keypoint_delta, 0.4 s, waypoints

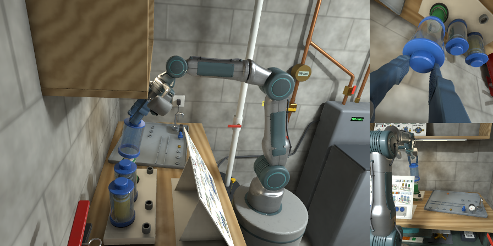R -159 396 843, -57 80 -17, 34 5 -94, 41. Base. Camera 720, 3 42 91, 100 -7 0

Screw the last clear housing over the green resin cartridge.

R466583513530517450556516488 B500500500
